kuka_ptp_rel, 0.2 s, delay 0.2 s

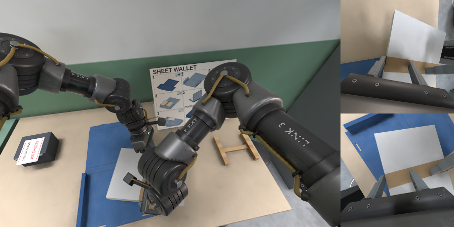R joints 85 -15 -118 123 -63 -47 -43, 313 86 913, 28 39 -88, 96 -14 25, 65. L joints 95 15 -127 98 -37 18 -100, 447 67 912, -27 -31 -91, -96 11 25, 62. Torso joints 816. Base. Head 0 48. Camera 130 0 1510, 67 0 -74, 0 -100 0

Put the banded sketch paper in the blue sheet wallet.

R: GRIP(61.0)
L: GRIP(58.6)
SET_base({forward 0.0, left 0.0, turn_left 1.46})
